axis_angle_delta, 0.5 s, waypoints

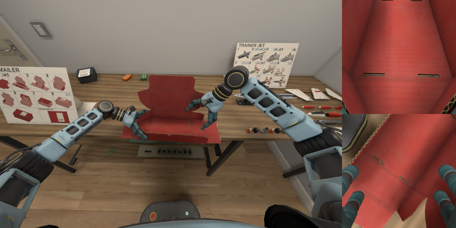R 461 -151 944, 4 41 -91, 83 50 27, 94, tips 19 -55 131, 19 55 131, -19 55 131, -19 -55 131. L 502 89 844, -10 -86 -50, -99 12 0, 112, tips 19 86 119, 19 -81 122, -19 -73 126, -19 76 125. Base. Head -4 48. Camera 129 -5 1342, 67 -4 -74, -7 -100 0

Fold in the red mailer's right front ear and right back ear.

right position: -2.2 -6.7 -3.1; rotation: 0.51 0.45 -0.73 43.2; gripper: 9.5; thumb: 0.1 -0.1 0.0; index: 0.0 0.0 0.0; middle: 0.0 0.0 0.0; ring: 0.0 0.0 0.0
left position: 0.0 -0.1 -0.8; rotation: 0.53 0.81 0.26 0.5; thumb: 0.0 -0.3 0.1; index: 0.0 0.4 0.3; middle: 0.0 0.4 0.2; ring: 0.0 -0.6 0.3
base: 0.0 0.0 0.0
